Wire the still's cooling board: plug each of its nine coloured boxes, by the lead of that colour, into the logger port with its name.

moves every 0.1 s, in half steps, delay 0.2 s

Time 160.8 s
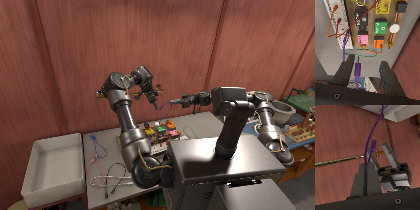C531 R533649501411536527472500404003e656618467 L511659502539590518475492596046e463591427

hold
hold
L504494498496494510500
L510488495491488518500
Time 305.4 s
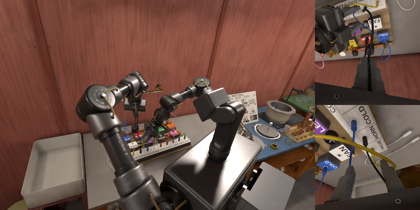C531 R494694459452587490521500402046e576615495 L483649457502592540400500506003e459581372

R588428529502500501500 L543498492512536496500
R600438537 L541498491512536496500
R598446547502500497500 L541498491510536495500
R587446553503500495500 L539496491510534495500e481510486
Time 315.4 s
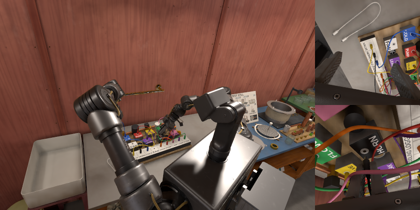C531 R522714503446584489521500402011e616630500 L459664443517598507507492599090e459581372

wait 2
R500504500
R500512500
R500522500 L502500501
R500528500
R501528498
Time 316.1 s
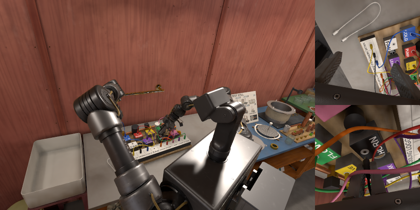C531 R522715503447584489521500402011e615631500 L459664443517598507507492599090e459581372

R501524498
R503528499
R500530500
R500532500
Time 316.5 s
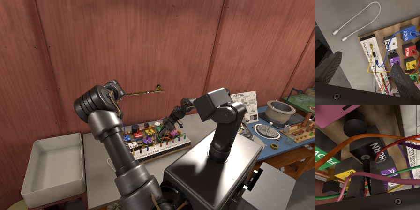C531 R522718503446583489521501402011e615633501 L460664443516598507507492599090e459581373

R500534500
R500536500 L497502505
R500536500
hold
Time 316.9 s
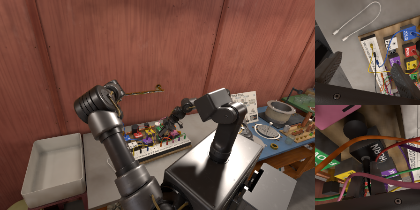C531 R522718503445583489521501402011e615634501 L460664442516598507507492599090e459581373

hold
R500518500498500496529
R500508500
R500504500
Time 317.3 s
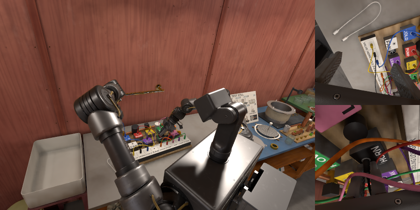C531 R522719503445583489521501402011e615634501 L460664442516598507507492599090e459581373

hold
R500496496
hold
hold
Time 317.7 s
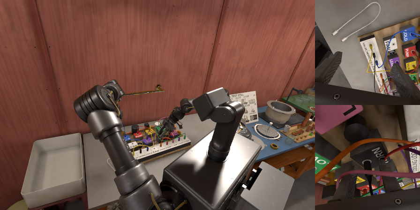C531 R522720503446584488521500402040e615634501 L459664443517598507507492599090e459581372

hold
hold
hold
hold
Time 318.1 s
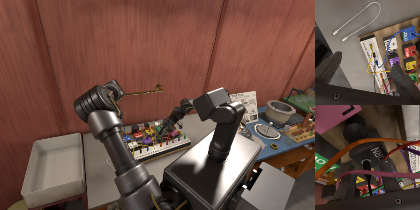C531 R522720503447584488521500402040e615634501 L459664443517598507507492599090e459581372

hold
hold
R512470503502500497500 L497522493501510506500
R523438505504500490500 L494544487503522511500e483516501
R527406505504500486500 L494562480505530515500e477524502
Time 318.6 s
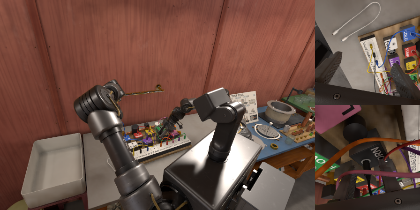C531 R522720503446584488521500402040e615634501 L459664443517598507507492599090e459581373

R524398503503500483500 L494566480505534518500e474528500
R519392503503500481500 L492572479505534518500e476530501
R515388502503500481500 L491574480505536518500e473534502
R512390503504500479500 L493572481505536518500e478532505
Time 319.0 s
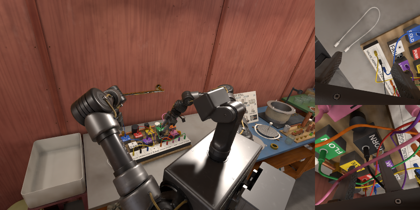C531 R526705504453588491521501402040e618625500 L458675440509599507524491597090e455585373

R511390502504500479500 L493572481504536519500e478536505
R512390500504500479500 L493570481504534519500e478540505
R512394500503500481500 L492572479505534518500e478540505
R509412501502500485500 L493568481505534518500e475544503
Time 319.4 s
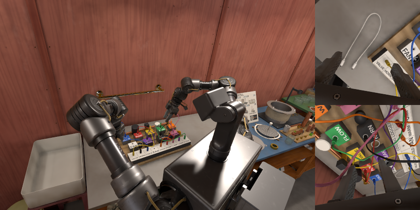C531 R529683505464593493521501402040e614610497 L457689437499600509548493587090e450591373

R507434500503500488500 L495566482504534517500e476546504
R504464500 L495556485503528514500e485538505
R502484501 L496542491503522511500
L499522494503512507500
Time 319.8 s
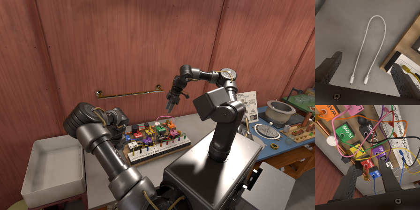C531 R531666505474596495521500402040e609598494 L455702433489598514568497574090e446600374

hold
hold
L498500499
hold
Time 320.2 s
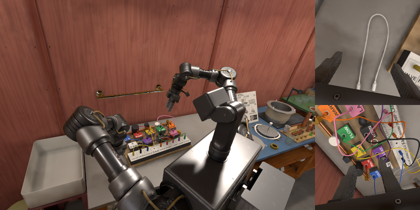C531 R531664505475597495521501402040e608596493 L455708432486598517575500566090e445603375

hold
hold
hold
hold
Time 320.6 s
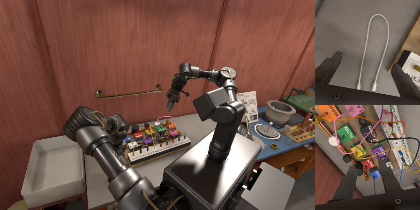C531 R531664505475597495521501402040e608596493 L455708431486598517575500566090e445603375

hold
hold
hold
hold
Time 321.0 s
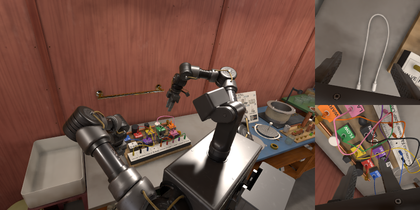C531 R531664505475597495521501402040e608596493 L455708431486598517575500566090e445603375

L493526507500500500460
L483554515500500500460e485562512
L476580520500500500460e482588517
L474588522500498500460e483600515
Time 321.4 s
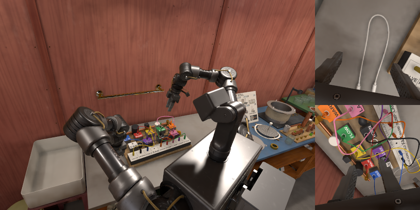C531 R532664505475597495521501402040e608596493 L454711432486598516575500566080e445604375

L481588514500498500460e490588512
L491582506e494586510
L496564502e493572503
L500548500e494554498
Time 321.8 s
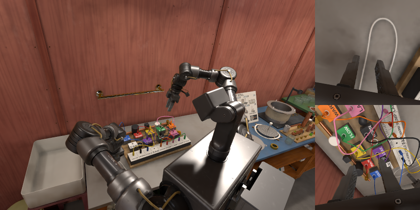C531 R531664505476597495521501402040e608596493 L450728436486598516574500567023e442622378

L500524500
hold
hold
hold
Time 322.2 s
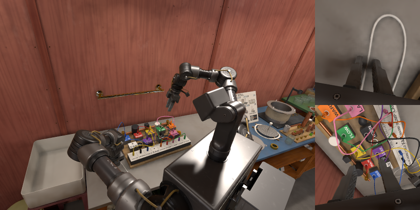C531 R531664505475597495521501402040e608596493 L450735436486598516574500567019e441632378

hold
L500502500500500500481
hold
hold
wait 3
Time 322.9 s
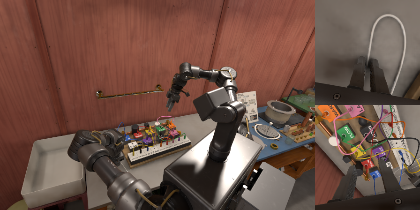C531 R531664505475597495521501402040e608596493 L450735436486598516574500567004e441632378

hold
hold
R485496474496496510540 L504484498498496499500
R473492450493492522540 L508466495497490498500
R465488428490488531540 L511450493496484495500
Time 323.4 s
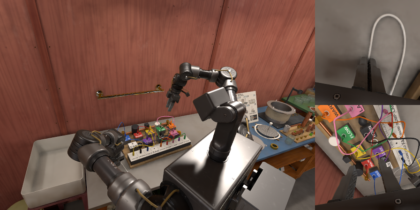C531 R531664504474596495521500402044e609597493 L450735436486598516574500568003e441632378

R465486424490488534540e546530505 L514446492495482492500
R466486431491488530537e537524505 L517446492495480490500
R470490446492492524500 L518448490495478490500
R481494469496496514500 L522442488496474488500
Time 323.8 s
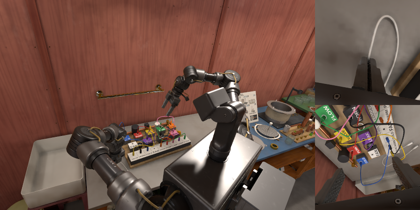C531 R525662492458590488528500404094e615601494 L452726435488599512567499574003e441627378

R494498487498498506500 L526430488494470487500
L530420486493466484500
L533420485493464481500
L536426485493462481500
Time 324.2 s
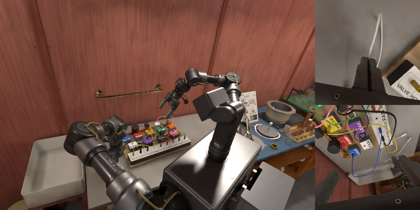C531 R521661487451586484531500405110e618604495 L457714433494600507552497585003e440621376

L536430485496462481500
L536434485496462481500e493462477
L536436485496464481500e495452473
L536436487496464481500e498458477
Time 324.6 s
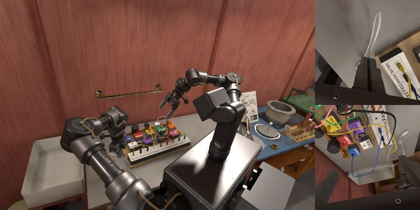C531 R522661487451586484531500405110e619604495 L463700430505600504528495596003e439614373

L536436487497464482500e491472473
L535436486497462482500e486480470
L532436487497464482500
L530432490498464480500
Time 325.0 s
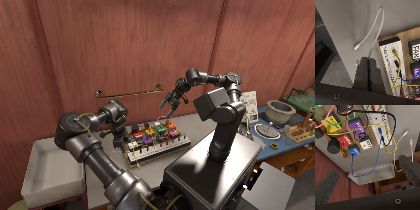C531 R522661487451586484531500405110e619604495 L471686427518598505499495600003e437605366

L527428491498464480500
L524422496500462481500
L520414498502464482500
L516410501503466483500
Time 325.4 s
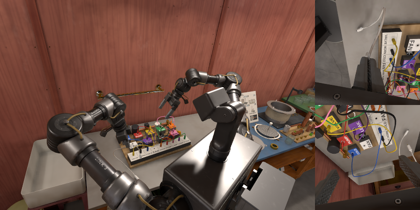C531 R522661487451586484531500405110e619604495 L476674425527596509477497597003e435603362

L512406503502470485500e500462467
L509402508503472488500e511444467
L507396511505474489500e518438468
L503388514505476489500
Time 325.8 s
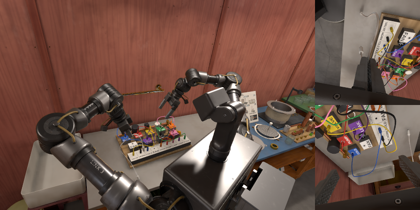C531 R522661487451586484531500405110e619604495 L479656425534592518456499590003e433598355

L501384517504478490500
L498384522505478492500
R497500498500502500500 L498386529506478494500e545432488
R481506481502510494500 L495394537506478494500e551432494
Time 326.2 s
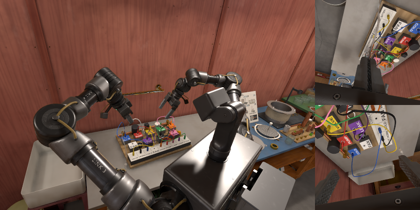C531 R522661487451586484531500405110e619604495 L479634428537589526442500581003e437587350

R462512459501518487500 L495400549506476494500
R446516440502524482500 L491416556509474494500
R436520433502528478500 L488426561509472494500
R432520431502532478500e370454474 L486432567509470494500
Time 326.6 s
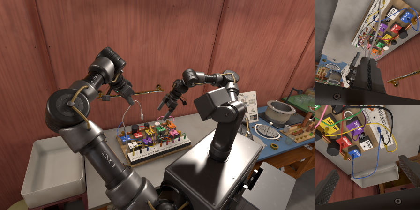C531 R517662482454588488523499403110e613602495 L479613436536586535430500571003e447574350

R429518432504530479500e361454462 L490434572510468495500
R421514445503526483500e362466456 L491446575510468495500
R410510460501518487500e369482453 L492458573510468495500
R402506479500512493500e390494457 L489472566510472495500
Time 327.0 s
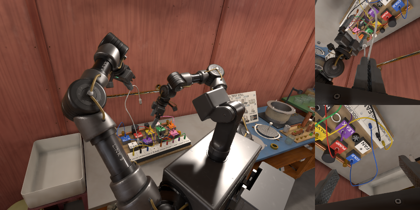C531 R502666468467595499501500400110e582592488 L476599451530582549415499553003e459568358

R409504495 L488482556508476495500
R430502503 L491488549507480497500
R447500502 L496488545507482497500
R458498502 L499488535506486499500
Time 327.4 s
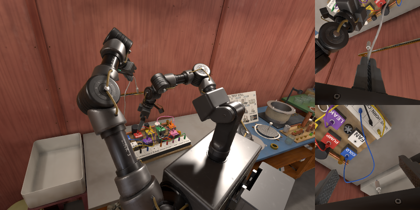C531 R486667465471596501496500400110e566591482 L474595462525579556408500540003e465569364

R458498502 L498490525504490498500
R457498501 L496494514
R457500501
R460500500
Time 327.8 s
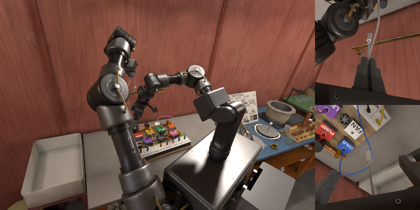C531 R477667466471596501496499400110e558592478 L474593468521577561405500532003e470569369

R464500501
R478498501
R490498501
hold
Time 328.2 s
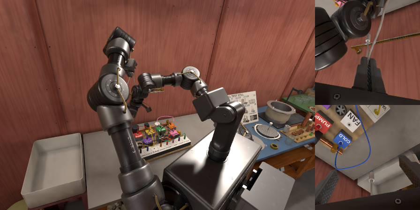C531 R469667466471596501496499400110e552593474 L473593468521577561405501531003e470569370

hold
hold
hold
hold
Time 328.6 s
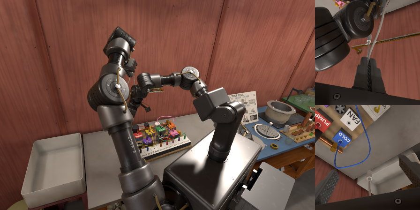C531 R469667466470596501496500400110e550594474 L474593468521577561405500531003e470569370

hold
hold
hold
hold
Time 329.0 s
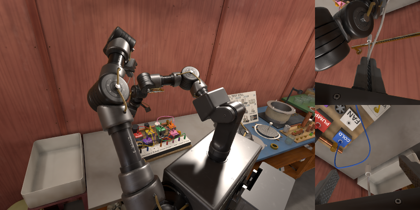C531 R469667466470596501496500400110e550594474 L474593468521577561405500531003e470569370

hold
hold
hold
hold
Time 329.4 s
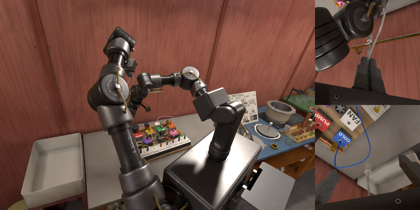C531 R469667466470596501496500400110e550594474 L474593468521577561405500531003e470569370

hold
hold
hold
R492508502501500510460
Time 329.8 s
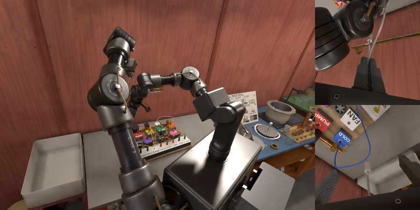C531 R469667466470596501496500400110e550594474 L474593468521577561405500531003e470569370

R483518504502500520460
R479524503502500527460
R478522505502500527462
R481520504501500524500
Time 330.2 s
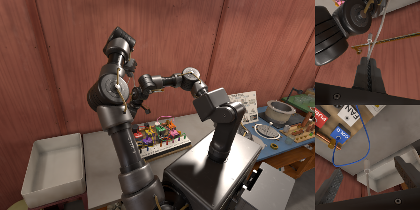C531 R467669466463593502496500400087e552596476 L473593468521576561405500531003e470569370

R485516502499500521500e518522523
R491508499500500512500
hold
hold
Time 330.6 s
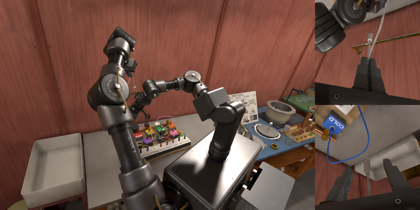C531 R463673467449586502496500400057e557602483 L474593468521577561405501531003e470569370

hold
R500500500499500502460
R500500500499500502460
R500500500500500500460
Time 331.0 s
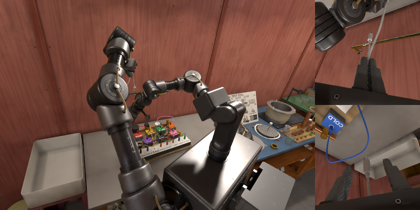C531 R463673467448585502496500400054e557602483 L474593468521577561405501531003e470569370

R500500500500500500460
hold
hold
hold
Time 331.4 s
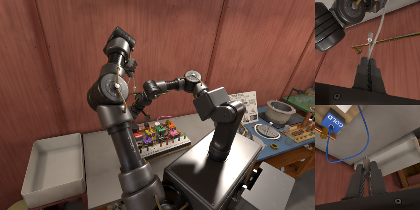C531 R463673467448585502496500400012e557602483 L474593468521577561405500531003e470569369

hold
R519508519500500496500 L500526514
R536518537500500493500 L501554529
R548538551499500490500 L502582539
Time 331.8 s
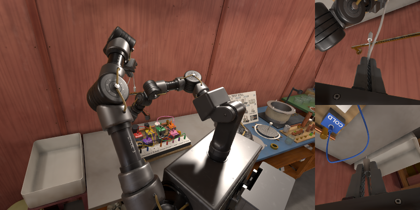C531 R464673468448586502496500400011e558602483 L474594469520576561405500531003e469570370

R547556553499500490500 L500592540
R537576540 L500600531
R519586522500500496500e504546517 L498602518e444556503
R508594505e493554512 L500602504
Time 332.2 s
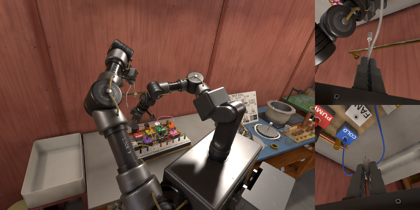C531 R472681477453588502496500400011e563605487 L474609476520577561405500531003e464577373

R503594499e487558509 L498602499
R501594498e489558507 L499600497
R500588500 L502596501
R501570503 L502580501
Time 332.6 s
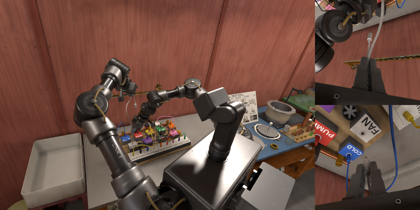C531 R473699478455589502496500400011e562616490 L473629477520576561405500531003e454588374

R500550500 L501558498
R501528498 L500532496
hold
hold
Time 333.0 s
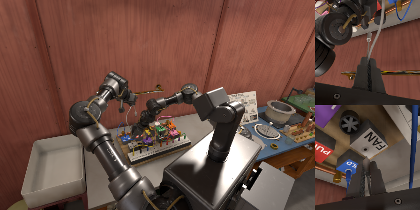C531 R473712478454589501496500400011e560625491 L474644477521577561405501531003e447598374

L502498501
hold
hold
hold
